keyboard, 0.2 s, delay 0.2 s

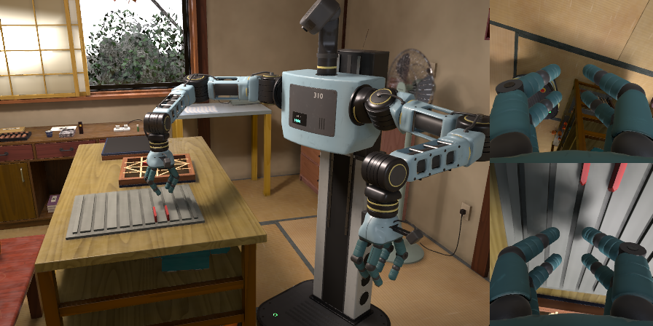R -272 525 1332, 1 100 1, -89 1 -45, 24, tips 19 -21 131, 19 20 131, -19 21 131, -19 -20 131. L 275 499 783, 3 100 -4, -86 0 -51, 24, tips 19 20 131, 19 -20 131, -19 -20 130, -19 21 131. Base. Camera 587, 0 31 95, 100 0 0

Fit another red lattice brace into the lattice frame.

R> d9 f6 s28 e4
